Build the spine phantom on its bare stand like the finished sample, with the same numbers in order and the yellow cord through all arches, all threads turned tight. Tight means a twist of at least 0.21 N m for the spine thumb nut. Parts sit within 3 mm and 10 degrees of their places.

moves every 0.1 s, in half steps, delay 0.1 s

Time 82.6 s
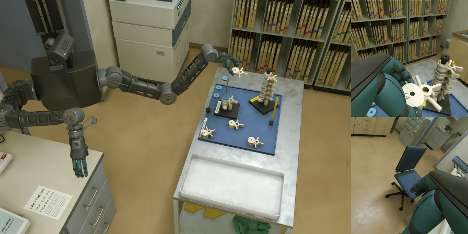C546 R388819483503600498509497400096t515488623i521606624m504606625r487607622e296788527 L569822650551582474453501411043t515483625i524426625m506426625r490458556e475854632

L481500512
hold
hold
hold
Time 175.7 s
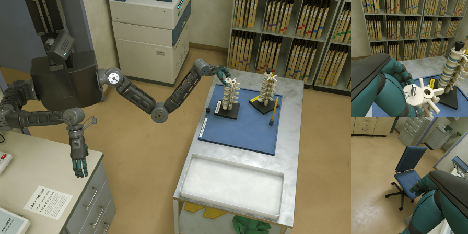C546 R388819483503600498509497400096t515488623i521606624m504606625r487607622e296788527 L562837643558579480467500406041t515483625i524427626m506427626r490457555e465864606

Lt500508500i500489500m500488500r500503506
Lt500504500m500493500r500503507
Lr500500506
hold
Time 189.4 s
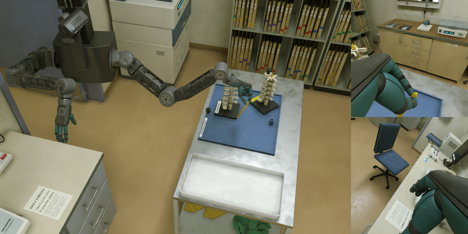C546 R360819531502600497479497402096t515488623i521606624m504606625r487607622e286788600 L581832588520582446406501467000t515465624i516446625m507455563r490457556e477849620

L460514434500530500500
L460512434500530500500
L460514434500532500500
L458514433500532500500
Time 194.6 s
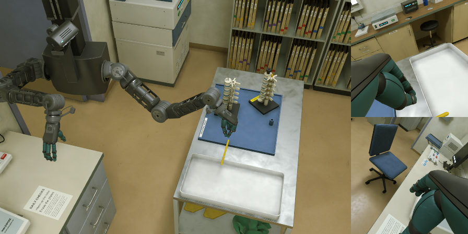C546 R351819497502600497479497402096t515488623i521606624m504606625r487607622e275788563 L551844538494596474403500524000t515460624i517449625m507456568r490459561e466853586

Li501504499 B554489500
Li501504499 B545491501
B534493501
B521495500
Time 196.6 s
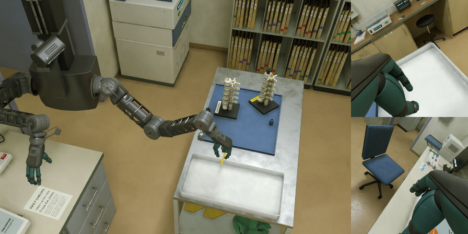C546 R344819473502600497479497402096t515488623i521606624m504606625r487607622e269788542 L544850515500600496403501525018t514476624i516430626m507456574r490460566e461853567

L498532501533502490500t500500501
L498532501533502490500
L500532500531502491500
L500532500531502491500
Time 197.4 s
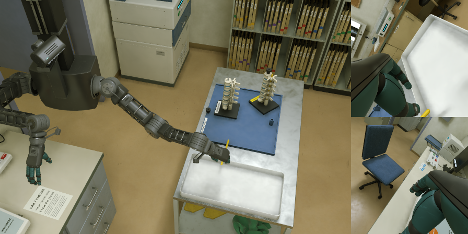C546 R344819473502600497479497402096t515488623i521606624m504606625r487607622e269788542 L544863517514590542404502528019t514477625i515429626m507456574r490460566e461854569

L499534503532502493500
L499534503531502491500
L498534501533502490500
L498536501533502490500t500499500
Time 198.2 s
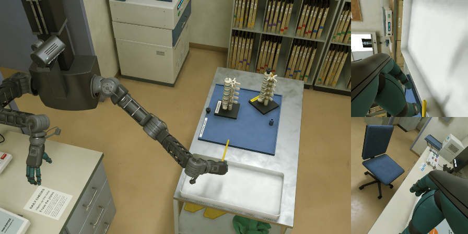C546 R344819473502600497479497402096t515488623i521606624m504606625r487607622e269788542 L544876519524561576405500530018t515476625i515429626m507456574r490460566e459854565

L500516500514500496500
L500508500
L500502500502500499500
hold
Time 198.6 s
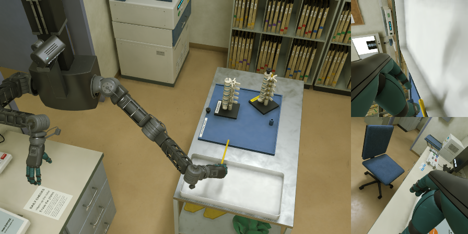C546 R344819473502600497479497402096t515488623i521606624m504606625r487607622e269788542 L544879520526551582405500531018t515476625i515429626m507456574r490460566e458853563

hold
L505508511
L508514525
L510518533
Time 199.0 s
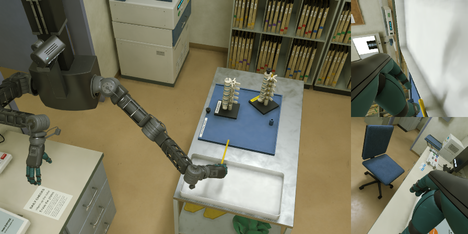C546 R344819473502600497479497402096t515488623i521606624m504606625r487607622e269788542 L545880521526551582405500531018t515476625i515429626m507456574r490460566e459854565

L510518533
L510518528
L508514525
L506508515
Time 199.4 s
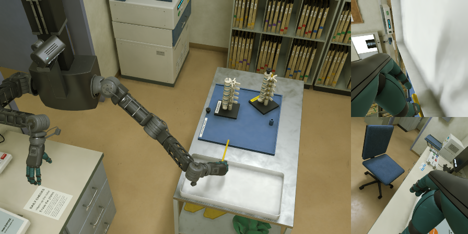C546 R344819473502600497479497402096t515488623i521606624m504606625r487607622e269788542 L547884528526551582405500531018t515476625i515429626m507456574r490460566e460858571

hold
hold
hold
Lt500494500i500506500
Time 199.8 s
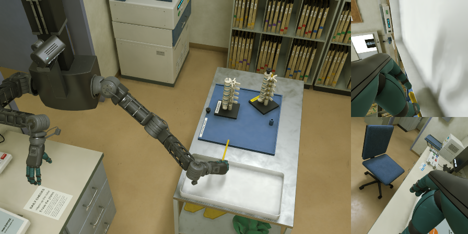C546 R344819473502600497479497402096t515488623i521606624m504606625r487607622e269788542 L547885529526551582405500531018t515476625i515429626m507456574r490460566e461858572

hold
Lt500494500i500506500
Lt501495500i501506500
Lt501495500i501506500
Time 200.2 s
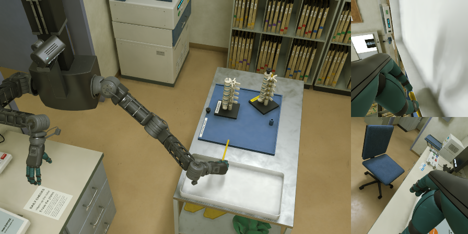C546 R344819473502600497479497402096t515488623i521606624m504606625r487607622e269788542 L547885529526551582405500531009t515469625i515435626m507456574r490460566e461858572

Lt500495500i501506500
Lt500495500i501506500
Lt500495500i501506500
Lt500498499
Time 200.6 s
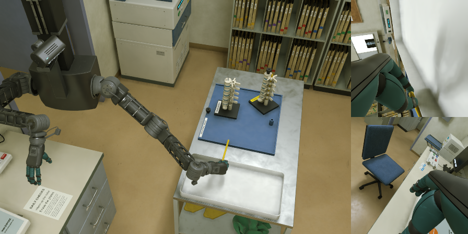C546 R344819473502600497479497402096t515488623i521606624m504606625r487607622e269788542 L547885529526551582405500531000t515464625i516441627m507456574r490460566e461858572

Lt501494498i501507497m500500499
Lt501488496i501512495m500500497r500500497
Lt502484494i502515493
Lm500500497r500500497
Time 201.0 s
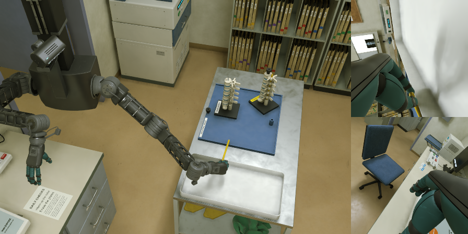C546 R344819473502600497479497402096t515488623i521606624m504606625r487607622e269788542 L547885529526551582405500531000t515464625i516444626m507456573r490460565e461858572

Lm500500497r500500497
Li503515495m500500497
Lm500500497r500500497
hold
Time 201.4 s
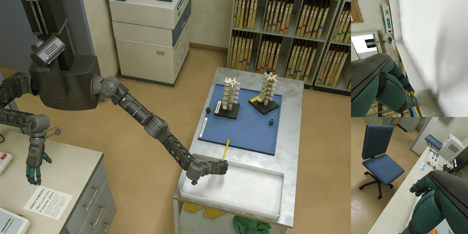C546 R344819473502600497479497402096t515488623i521606624m504606625r487607622e269788542 L547885529526551582405500531000t515463624i517443626m507456569r490460561e461858572

L501496502498500501500m500500497r500499497
L499490503494500502500
L501478506491500504500i501516494m500500497r500499498
L504466509485500504500
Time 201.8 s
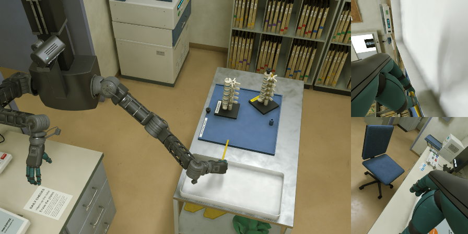C546 R344819473502600497479497402096t515488623i521606624m504606625r487607622e269788542 L547882530526554580405500531000t515463624i517444626m507456565r490459557e461858574

L506454515477500508500m500499498r500499499
L507446521472500510500
L509438527467500510500
L511434535465500511500
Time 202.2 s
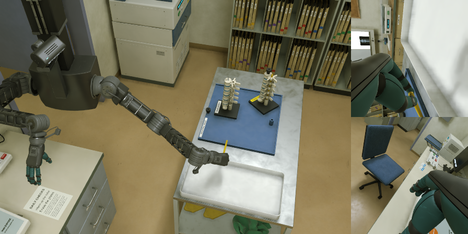C546 R344819473502600497479497402096t515488623i521606624m504606625r487607622e269788542 L548874532523568570405500531000t515463624i516444626m507455564r490458556e464859578

L513434540464500511500
L515438544464500511500
L515442546464500513500
L517444549464498513500
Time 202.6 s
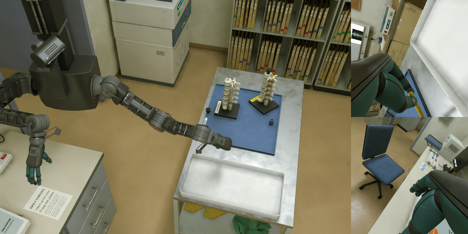C546 R344819473502600497479497402096t515488623i521606624m504606625r487607622e269788542 L551859541515588546405500531000t515463624i516444626m507455564r490458556e466859584

L517444549464498511500
L516444548465500511500
L515442546465500511500
L514440542464500511500
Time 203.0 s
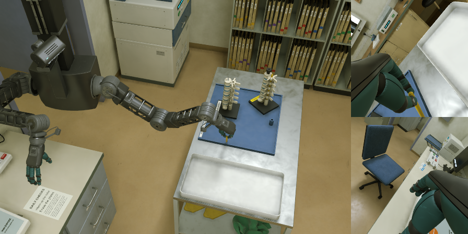C546 R344819473502600497479497402096t515488623i521606624m504606625r487607622e269788542 L554848551507597521405500531000t515463624i516444626m507455564r490458556e468856584

L513440540464500511500
L516444541464500513500
L516450543464500513500
L515456546465500511500
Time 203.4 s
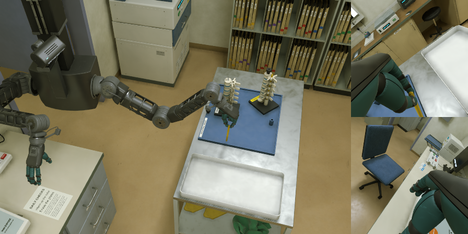C546 R344819473502600497479497402096t515488623i521606624m504606625r487607622e269788542 L557837557499600498405500531000t515463624i516444626m507455564r490458556e470851583

L513468545467500510500
L514480542472500510500
L514488538477500508500
L512494532483498505500
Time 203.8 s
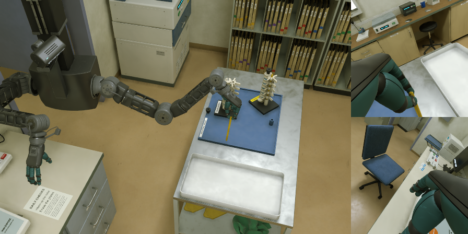C546 R344819473502600497479497402096t515488623i521606624m504606625r487607622e269788542 L559831566492596475405500531000t515463624i516444626m507455564r490458556e473844584

L507500521490498502500
L501500508496500502500
hold
hold
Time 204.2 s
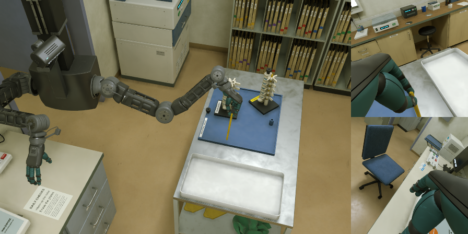C546 R344819473502600497479497402096t515488623i521606624m504606625r487607622e269788542 L560830569490594469405500531000t515463624i516444626m507455564r490458556e474842584

hold
R500498500 L500498500
R500492500e500492500 L500492500e501494506
R500482500e500482500 L500482500e500484504
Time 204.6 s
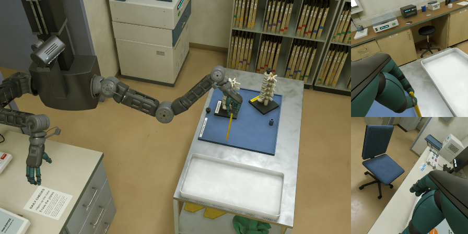C546 R344818473502600497479497402096t515488623i521606624m504606625r487607622e269787542 L560830569490594469405500531000t515463624i516444626m507455564r490458556e475841585

R500472500e500472500 L501472502e501474502
R500466500e500466500 L500466500e500466500
R500456500e500458500 L500456500t504486496m500500499r500499499e500458500
R500448500e503454501 L500448500e503452501
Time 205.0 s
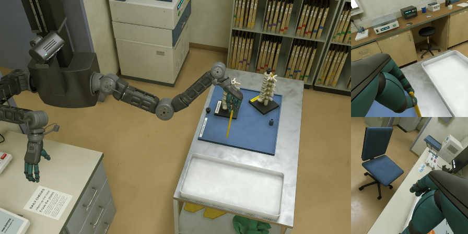C546 R344811473502600497479497402096t515488623i521606624m504606625r487607622e269780542 L560822569490594469405500531000t515463624i516444626m507455563r490457556e475834585

R500454500e503458501 L500454500e503456501
R500460500e500462500 L500460500t502485495e500460500
R500462500e500460500 L500462500e500460500
R500458500e500458500 L500458500e500458500
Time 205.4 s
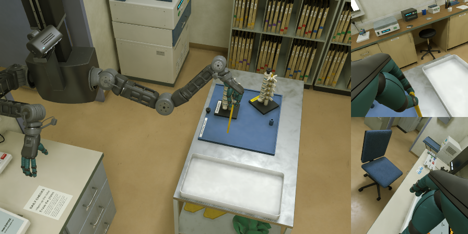C546 R344801473502600497479497402096t515488623i521606624m504606625r487607622e269771542 L560813569490594469405500531000t516463625i516444626m507455563r490457555e475825585

R500458500e500458500 L502458499e500458500
R500460500e500460500 L500458500e500460500
R500462500e500462500 L500462500e500462500
R500462500e500462500 L500462500e500462500
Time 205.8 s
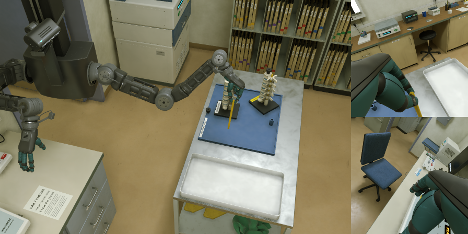C546 R344794473502600497479497402096t515488623i521606624m504606625r487607622e269765542 L560805569490594469405500531000t516463625i516444626m507455563r490457555e475819585

R500460500e500462500 L500462500e500462500
R502462499e500462500 L500460500e500462500
R500462500e500462500 L500460500e500462500
R500464500e500462500 L500464500t501485495e500464500
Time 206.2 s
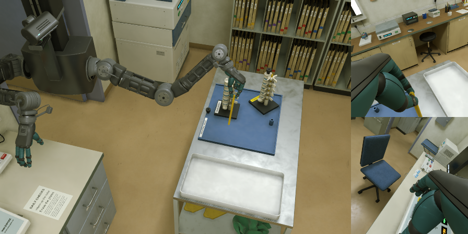C546 R344785473502600497479497402096t515488623i521606624m504606625r487607622e269755542 L560796569490594469405500531000t516463625i516444626m507455563r490457555e475808585

R500464500e500464500 L500466500e500464500
R500464500e500464500 L500464500e500464500
R500466500e499464498 L500464500e500464500
R500462500e499462498 L500462500e500462500
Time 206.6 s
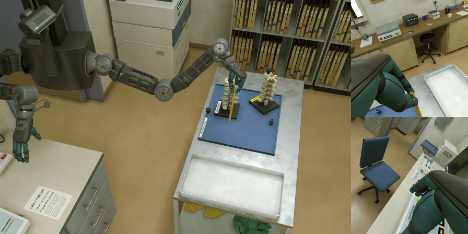C546 R344777473502600497479497402096t515488623i521606624m504606625r487607622e269747542 L560788569490594469405500531000t516463625i516444626m507455563r490457555e475801585

R500458500e500458500 L500460500e500458500
R500458500e500458500 L500458500e500458500
R500460500e500458500 L500458500e500458500
R500458500e500458500 L500458500e500458500
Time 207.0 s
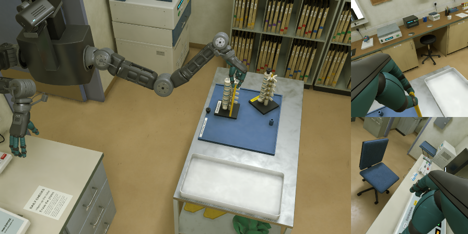C546 R344768473502600497479497402096t515488623i521606624m504606625r487607622e269738542 L560780569490594469405500531000t516463625i516444626m507455563r490457555e475792585

R500458500e500458500 L500458500e500458500
R500458500e500458500 L500458500t500485495e500458500
R500458500e500458500 L500458500e500458500
R500460500e500458500 L500460500e499460498
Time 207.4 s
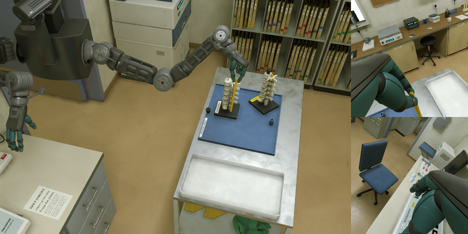C546 R344759473502600497479497402096t515488623i521606624m504606625r487607622e269729542 L560771569490594469405500531000t515463625i516444626m507455563r490457555e475783585

R500464500e499462498 L500466500e497464499
R500474500e497466499 L500474500e497468497
R500482500e497476499 L500482500e497478499
hold
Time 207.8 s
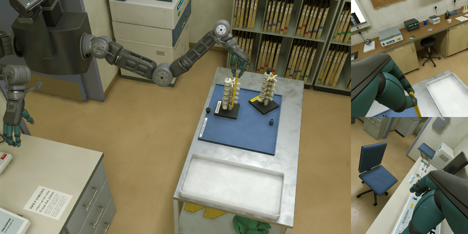C546 R344754473502600497479497402096t515488623i521606624m504606625r487607622e269723542 L560765569490594469405500531000t515463625i516444626m507455563r490457555e475777585

hold
hold
hold
hold
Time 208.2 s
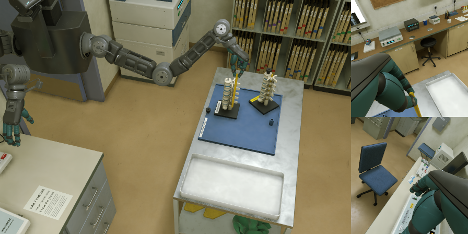C546 R344753473502600497479497402096t515488623i521606624m504606625r487607622e269722542 L560765569490594469405500531000t515463625i516444626m507455563r490457555e474776585

B499501500
B494502500
B483503500
B470506499
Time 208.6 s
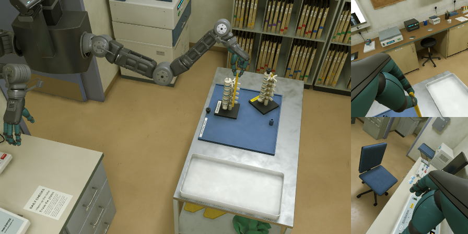C546 R345753475502600497479497402096t515488623i521606624m504606625r487607622e270722545 L561765571490594469405500531000t515463625i516444626m507455563r490457555e475776588

B457509499
B447511499
B441512499
B438512499
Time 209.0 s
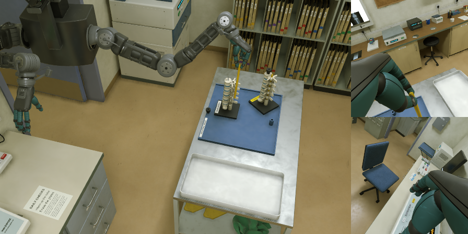C546 R350753496502600497479497402096t515488623i521606624m504606625r487607622e276722565 L567765591490594469405500531000t515463625i516444626m507455563r490457555e481776608

B437512498
B440512498
Lt503485495 B446511499
B454509500
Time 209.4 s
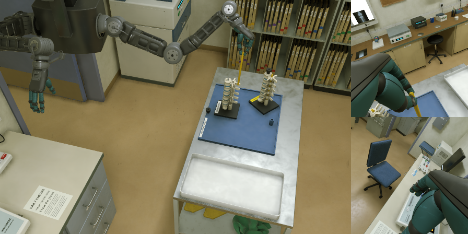C546 R356753519502600497478497402096t515488623i521606624m504606625r487607622e281722585 L574765613490595469405500531000t515463625i516444626m507455563r490457555e487776627

B465507499
B478505499
B491502500
hold
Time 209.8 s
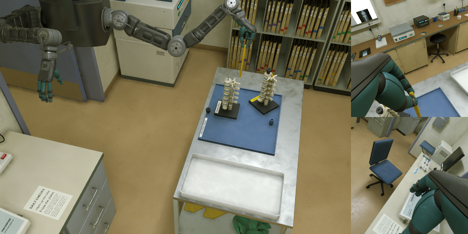C546 R360753532502600497478497402096t515488623i521606624m504606625r487607622e286722601 L578765626490594469405500532000t515463625i516444626m507455563r490457555e492776642

hold
hold
hold
hold
